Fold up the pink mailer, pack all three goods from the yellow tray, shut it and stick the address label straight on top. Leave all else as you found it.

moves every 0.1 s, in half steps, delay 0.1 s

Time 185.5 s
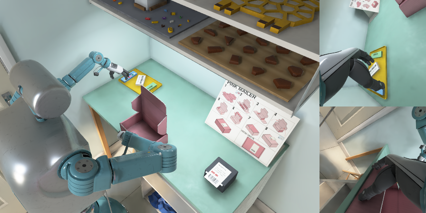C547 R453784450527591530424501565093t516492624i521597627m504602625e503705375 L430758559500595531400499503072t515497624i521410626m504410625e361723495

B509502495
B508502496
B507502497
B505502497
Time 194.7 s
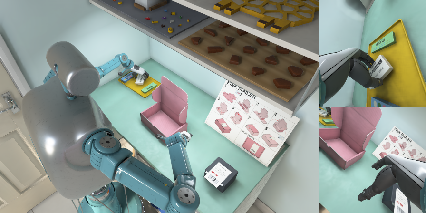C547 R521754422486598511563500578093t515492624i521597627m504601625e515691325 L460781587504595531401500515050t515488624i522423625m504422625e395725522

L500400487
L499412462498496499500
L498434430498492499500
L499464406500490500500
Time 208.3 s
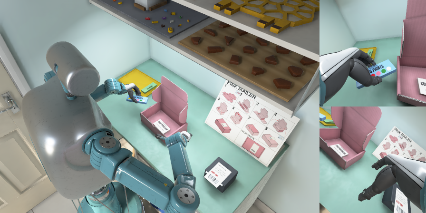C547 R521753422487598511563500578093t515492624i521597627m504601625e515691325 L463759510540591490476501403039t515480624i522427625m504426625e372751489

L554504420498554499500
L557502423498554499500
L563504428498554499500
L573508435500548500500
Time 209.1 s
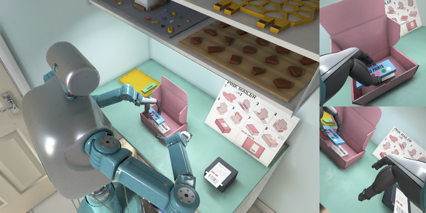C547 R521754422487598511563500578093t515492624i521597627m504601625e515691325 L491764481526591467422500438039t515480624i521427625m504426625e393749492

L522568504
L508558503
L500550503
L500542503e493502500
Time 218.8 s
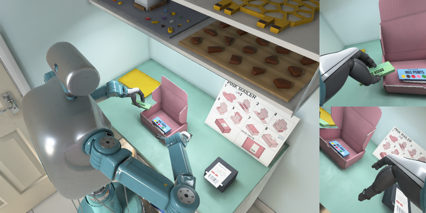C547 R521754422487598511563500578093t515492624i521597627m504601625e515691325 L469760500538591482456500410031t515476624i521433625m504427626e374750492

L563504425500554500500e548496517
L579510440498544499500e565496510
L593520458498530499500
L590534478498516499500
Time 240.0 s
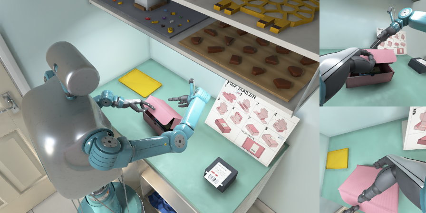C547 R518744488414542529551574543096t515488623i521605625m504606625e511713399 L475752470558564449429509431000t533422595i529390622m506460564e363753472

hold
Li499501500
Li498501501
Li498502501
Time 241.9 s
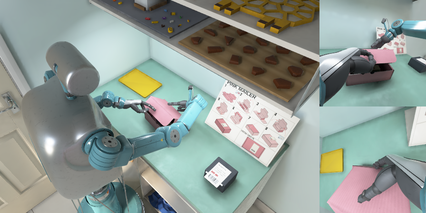C547 R517759493414539533550577539096t515488623i521605624m507602625e506714406 L476754470557563448428510432000t533422595i529391622m506460564e362753473

R473532492500492487500m497508500 L511536506499498502500
R470530487504488475500m496512500 L512544504500494500500
R468532486506488472500m494514500e506544446 L510548503500492500500i498497499
R468534486508488470500m493516500 L508550499500490500500i498497499
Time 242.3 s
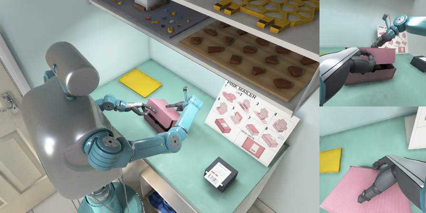C547 R515762493420551532560566545096t515488623i522605625m510597624e506718402 L477761471560563450429511430000t533422595i529393622m506460564e361752472

R471538485508488470500m492517500 L507550498501490498500
R473540486507492475500m491518500 L500546493500488497500
R477540487506494482500m490520499 L493540487500486497500i499496499e483494457
R480540490502496491500m489521499 L491528488501490498500e485494471
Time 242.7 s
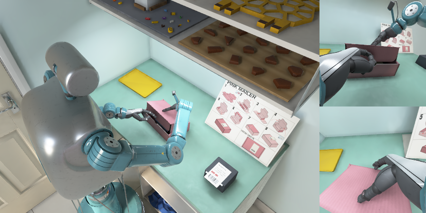C547 R512763491434566536572543554096t516488623i522605624m509599625e507725391 L477770469565562455436513425000t533422595i528393622m506460564e360753463

Rm488522498 L496514495500496500500i499495499e493498487
R489538494492498507500m488522497 Li500494498
R491538495m487523496 Li500494498
Rm486523496
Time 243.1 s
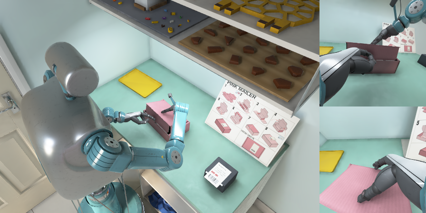C547 R511764491438569539575536556096t516488623i521605624m508601626e507727387 L476773468567562458438514423000t533422595i528391622m506460564e357752459

Rt498499500m485524495
Rm485523495
R498538503482496524500m484522494 L507490508i500496498
R506532512472496539500t498500499m483520494 L507478510498500503500i501496498e506502515
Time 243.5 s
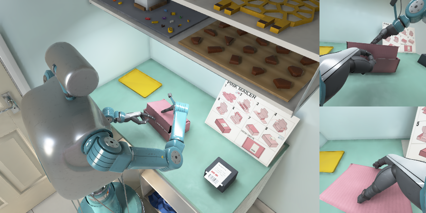C547 R512763491438568539574536556096t516487623i521605624m507607625e507727387 L476773468566562458438514423000t533422595i528388621m506460564e357752459

R505530516468494548500 L507474510i501501500e509502522
R498530516471494548500m482516495 L507476510498500503500i501504501e507502523
R487534507476494537500t498500499m483513496 L513484515e515506527
Rt497500500m483510498 L520492520499502502500i500503501
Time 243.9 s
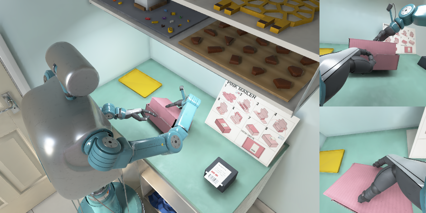C547 R516760496422555530562559552096t515488622i521605624m504614623e507718401 L478767469565562457438512423000t533422595i529389620m506460564e359752463

R473542486492494501500t497502500m484509498 L515508514500500500500
R466548479501490483500t498503501m484506499 L504526498501494498500e498498483
R466552476506490476500t500503501m484503500 L495538486500490500500i497500500e489496469
R470554480507492480500t501504501m485501500 L493538482499490502500i497499500e488496460
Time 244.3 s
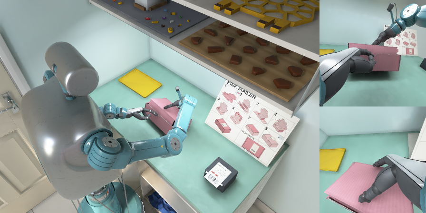C547 R513762495429564530567548557096t514489622i521605624m504616623e507720399 L479768471568561460440515421000t533422595i532391621m506460564e360753464

R479550484500494493500m486499500 L496530489i496500501
Rm487500500 L502518497498498503500
Rt499502500m488500500 Li495499500
R490542493487498513500m489499501
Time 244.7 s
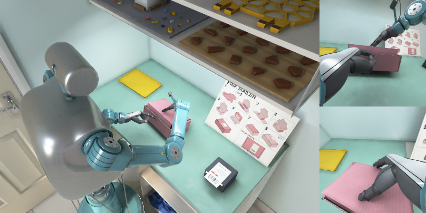C547 R511763494437570535571534561096t516491623i521605624m502612625e507725391 L477771468571560463444516419000t533422595i531392622m506460564e358752458

Rm489499501
Rm489498501 Li495497499
Rm490498501
Rt500497501m490497501
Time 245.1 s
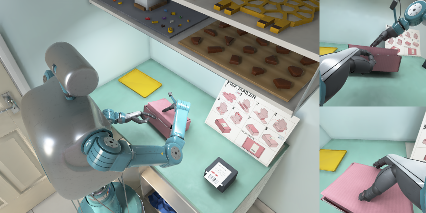C547 R512763494437570535572533561096t515492623i521605624m502610625e507725391 L477771468571560463444516419000t533422595i529392622m506460564e358752457

Rt500496500m491497501 Li496496499
Rm491497501 Li496495499
Rt500498500m491497501 Li497494498
Rm491497501 Li497494498
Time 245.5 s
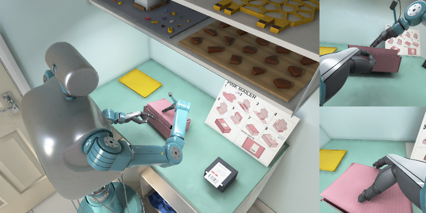C547 R512764494437570535571533561096t515489623i521605624m503608625e507725391 L477771468571560463444516419000t533422595i528394623m506460564e358752457

Li498492497
Rm492498502 Li498494498
L506510505
Li498494497
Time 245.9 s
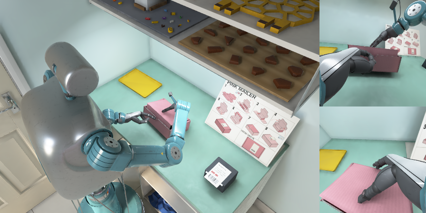C547 R512764494437569535571534561096t515488623i521605624m504606624e507725391 L477772468571561463444516419000t533422595i528393623m506460564e358752457

hold
Li499492497
Li499490496
Rm491501502 Li500490496
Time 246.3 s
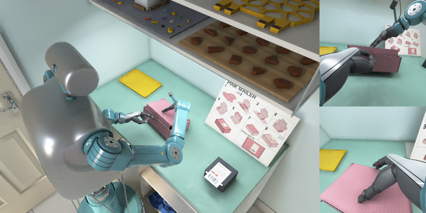C547 R512764494437569535571534561096t515488623i521605624m504605625e507725391 L477772468570561463444515419000t533422595i527394623m506460564e358752457

Rm491501502 Li500489496
Rm491501502 Li499490496
hold
Li498492496
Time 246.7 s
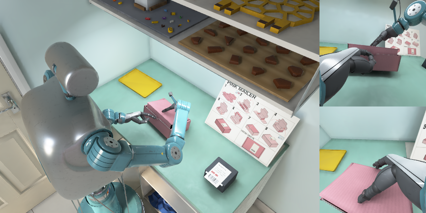C547 R512764494437569535571534561096t515488623i521605624m504607625e507725391 L477772468570561463444516419000t533422595i530390621m506460564e358752457

L493504500498502506500
L477496490500502507500i497492497
Rm491500501 L472480491511506511500i498494498
L476464499527514521500i500505502
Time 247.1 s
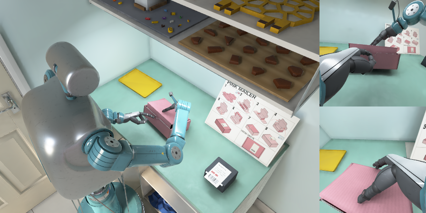C547 R512764494437569535571534561096t515488623i521605624m504606626e507725391 L474771466568563463442515420000t533422595i527382618m506460564e356751457

R483536489491498508500 L484458511536520525500i501508503
R481534488496500502500m491500501 L489458517539522528500
R481528488498500499500 L491460515541522529500i501504502
R483524489501500496500 L491460515541522529500
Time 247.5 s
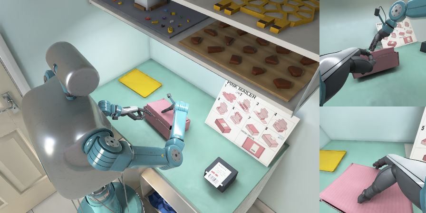C547 R511764493440571538573529562096t515488623i521605624m504605626e507727389 L470762469550583475429523434000t533422595i528389621m506460564e357752466

R487520490504502495500m492502500 L494462524541522529500
R490516490505502494500 L497464530541520529500
R493514490506502492500m494506499 L504468544541520529500
R495512491509502489500 L513472558538520529500
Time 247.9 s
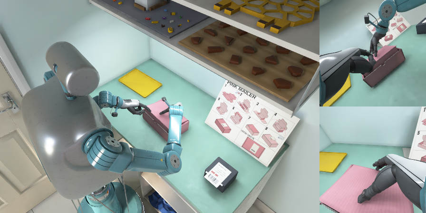C547 R509765492447573544576518562096t515488623i521605624m500602627e506730384 L467755475529596497415525454000t533422595i529390622m506460564e370753478

R494508495512502484500m497504499 L521480577536520528500
R494504495515500481500m505500499 L526486591534518524500e555466583
R494506495517500481500m507498500 L530490596533516523500e545460580
R494510495517500481500m507498500 L533492598532516524500
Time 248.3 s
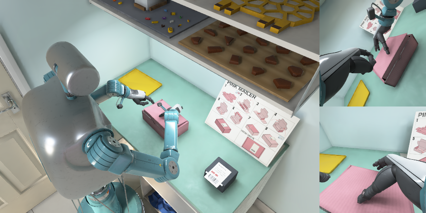C547 R508766491457575551578502562096t516487623i521605624m498608625e503735379 L471751493511597520405517473000t533422595i529390622m506460564e385749494

R494512495517500478500m504499500 L533494598530516523500
R494512495517500478500 L530494599531516522500
R495510496513500487500 L527494586528514519500
R497506498506500495500 L522496570523512515500
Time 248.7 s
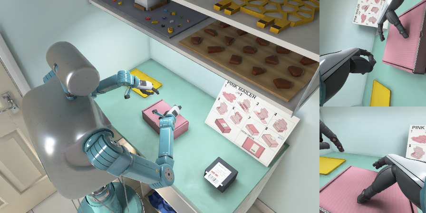C547 R508768490468573560577483562096t516487623i521605624m504607625e498740374 L478749515499591542401505487000t533422595i529390622m506460564e393740508

Rt498502500 L514498544514508508500
L505500519
Rt496502501 L500500503
hold
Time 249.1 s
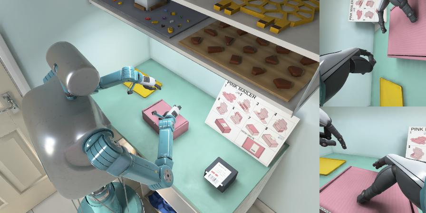C547 R508768490469573561577481561096t517487623i521605624m504607625e497741373 L480748523496587549400500491000t533422595i529390622m506460564e395735513

hold
Rt496502500
hold
Rt495501500 L501502498
hold
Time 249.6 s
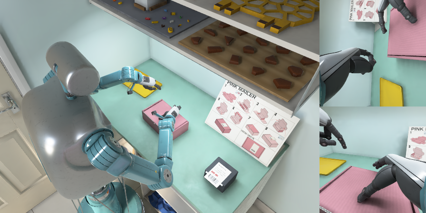C547 R507768490469572561577481561096t516488623i521605624m504607625e497741373 L480748523496587549400500491000t533422595i529390622m506460564e395735513

hold
Rt495501500 L500502500
hold
R503500500t494501500
R504484498
R508464493
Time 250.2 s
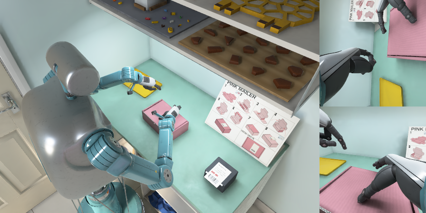C547 R508768490469573561577482561096t514488623i521605624m504607625e497741373 L480748523496587549400500491000t533422595i529390622m506460564e395736513

R514444475t501500500e531478476
R521436456t504504501i500496501m500496500
R528436438502500497500t504509501i500490501m500490500
R532444426503500492500t502514501i500488501m500488500
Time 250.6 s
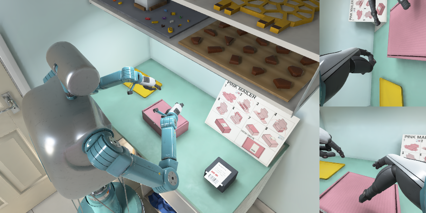C547 R511756484470573562577480561096t513491624i521602626m504604625e502737368 L480748523496587549400500491000t533422595i529390622m506460564e395736513

R530466415506500489500t501513500i500492499m500488500
R531486408508500486500t500512500i500492499m500488500
R530500402511500483500t500512500i500490500m500488500
R531504400512500481500t500514500i500488500m500488500
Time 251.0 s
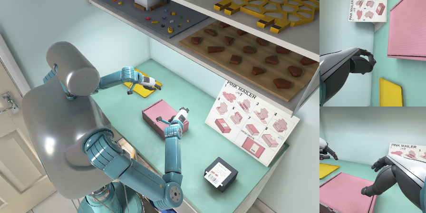C547 R518749465477572565575470559067t515507624i521589625m504589625e505732350 L480748523496587549400500491000t533422595i529390622m506460564e395736513

R530506402512500481500t500513500i500488500m500488500
R530508402512500481500t500510500i500489500m500488500
R530508402512502481500t500509500i500488500m500488500
R530508402512502481500t501503499i500496499m500498499
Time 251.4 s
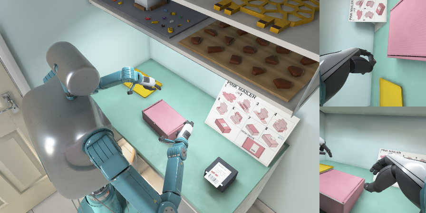C547 R525750444487568572570455556038t515521624i521574626m504574625e499726328 L480748523496587549400500491000t533422595i529390622m506460564e395736513

R530508402512502481500t500498500i500498500m500499500
R531508400510502480500t500502500i500497500m500497500
R531508400510502480500t501508499i500494499m500496500
R533508402512502481500t500499500i500499500m500499500
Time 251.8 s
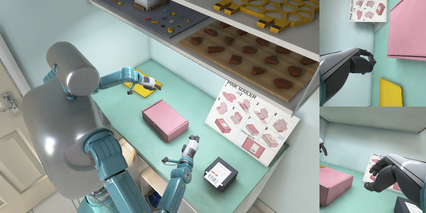C547 R532751422498563577563441551031t515524624i521569625m504570625e489720312 L480748523496587549400500491000t533422595i529390622m506460564e395736513

R533510402512502481500t500501500i500499500m500499500
R533510402512502481500t500509498i500493499m500496499e460494477
R533510402512502481500t500501500i500499500m500498500
R534510400512502481500i500502500m500500501
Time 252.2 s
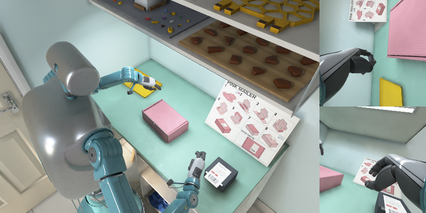C547 R539752402506556583553428545020t515530623i521564625m504567625e480716305 L480748523496587549400500491000t533422595i529390622m506460564e395736513

R534510400512502481500i500504501m500501501
R534510400512504481500m500501500
R533510402512504481500
R532510406511502483500
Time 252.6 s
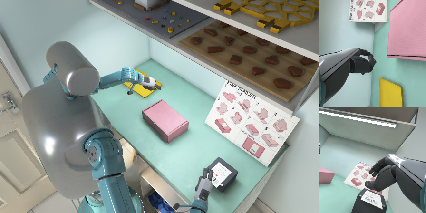C547 R546754380515548587543418538026t515526624i521567625m504567625e476716303 L480748523496587549400500491000t533422595i529390622m506460564e395736513

R527510420511502486500
R520508442509502489500
R512506471
hold
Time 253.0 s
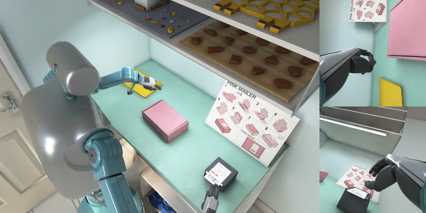C547 R551754365520540590534412532026t515526624i521567626m504567625e478719306 L480748523496587549400500491000t533422595i529390622m506460564e395736513

hold
R500500500
hold
hold
Ri500501500
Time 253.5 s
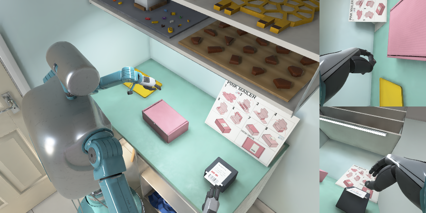C547 R551755365520540589535412532026t515526624i521567626m504567625e478720306 L480748523496587549400500491000t533422595i529390622m506460564e395736513

Rt500494502i500508502m500494497
Rt500481502i498521502m501482483
Rt501473501i496531499m501476465
Rt501471498i495529496m501484460
Rt500477497i496519496m501494467
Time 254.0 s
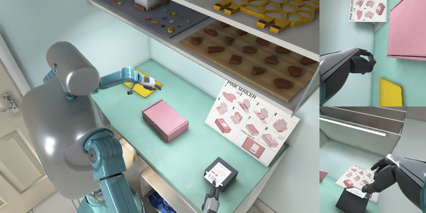C547 R551755365520540589535412532048t515506626i518592627m505546600e478720306 L480748523496587549400500491000t533422595i529390622m506460564e395736513

Rm501499486
Rm501499494
Rm500500497
hold
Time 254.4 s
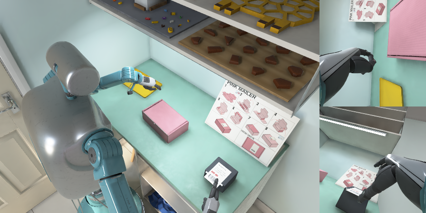C547 R551755365520540589535412532071t515488623i515606624m506543577e478720306 L480748523496587549400500491000t533422595i529390622m506460564e395736513

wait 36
Rt500505501i500495501
Rt500511501i500488502
Rt500515501i500483501
Rt500513500i500486500
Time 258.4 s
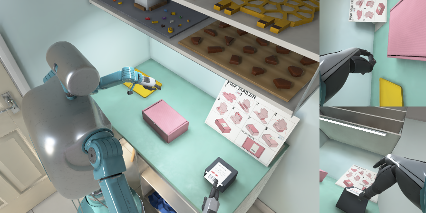C547 R551755365520540589535412532060t515496624i515597625m506544574e478720306 L480748523496587549400500491000t533422595i529390622m506460564e395736513

Rt500512500i500488500
Rt500513500i500488500
Rt500514500i500487500
Rt500512500i500488500
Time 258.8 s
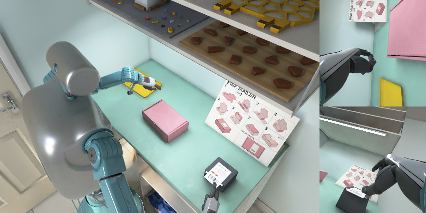C547 R551755365520540589535412532035t515511624i515580625m506544574e478720306 L480748523496587549400500491000t533422595i529390622m506460564e395736513

Rt500510500i500489500
Rt500508500i500496500
Rt500502500i500496500
Rt500503500
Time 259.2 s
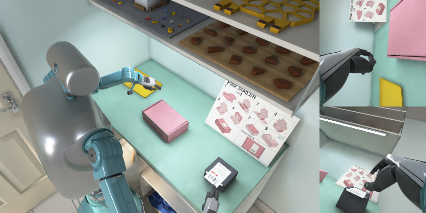C547 R551755365520540589535412532018t515523624i515570625m506543574e478720306 L480748523496587549400500491000t533422595i529390622m506460564e395736513

Rt500502499i500496499
Rt500500499i499500500
Rt500503500i500498500
Rt501510498i501491498m500500498
Rt501518496i502483495m500500497
Rt500499501i500502501m500500501
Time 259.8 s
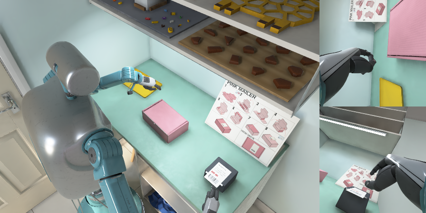C547 R551755365520540589535412532008t516530623i516563624m506543573e478720306 L480748523496587549400500491000t533422595i529390622m506460564e395736513

R500502500t499493502i499508502m500500502
R504524508
R508554519
R513570535
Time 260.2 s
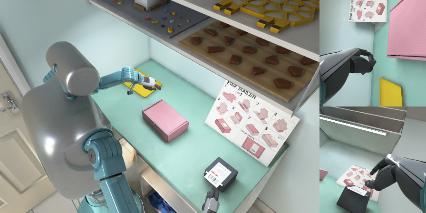C547 R552758366520540590535412532013t515527624i516567625m506543574e479721308 L480748523496587549400500491000t533422595i529390622m506460564e395736513

R517570546
R515552552
R515530552
R513514548
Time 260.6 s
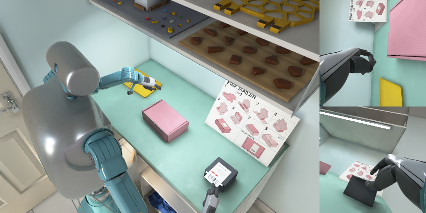C547 R555771376520539590534412531014t515527624i516567625m506543574e485732320 L480748523496587549400500491000t533422595i529390622m506460564e395736513

R513506543
R508502529
hold
hold
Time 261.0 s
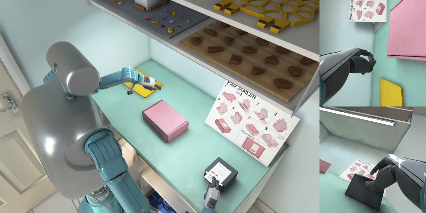C547 R557772384520540590535412532014t515526624i516567625m506543574e487734325 L480748523496587549400500491000t533422595i529390622m506460564e395736513

hold
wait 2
Rt500505500i499497500
Rt500506500i500496500
Ri500496500
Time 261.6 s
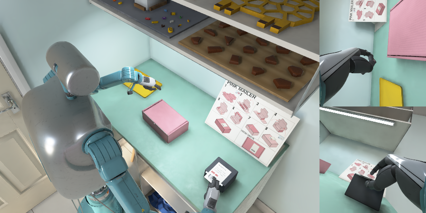C547 R557772384520540589535412532011t515528624i515566625m506543574e487734325 L480748523496587549400500491000t533422595i529390622m506460564e395736513

Rt500505500i500495500
Rt500504500i500496500
Rt500504500i500495500
Rt500505500i501495500
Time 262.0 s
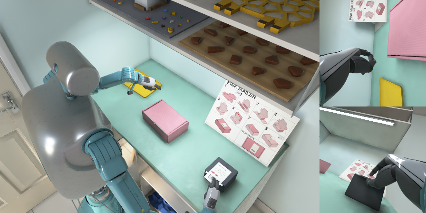C547 R557772384520540589535412532002t515534624i515561625m506543574e487734325 L480748523496587549400500491000t533422595i529390622m506460564e395736513

Rt500505500i501495500
Rt500505500i501495500
Rt500505500i500495500
R500496500t500504500i500495500
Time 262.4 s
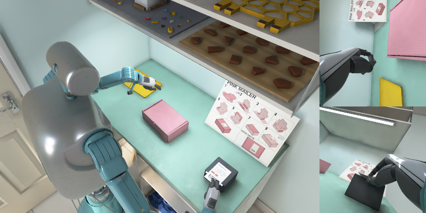C547 R557772384520540589535412532000t515540625i516555626m506543574e487734325 L480748523496587549400500491000t533422595i529390622m506460564e395736513

R497480498t500503499i500497499
R493464492t501507497i501494497m500500498
R485452486t501511495i502490495m500500497
R480440480m500500497
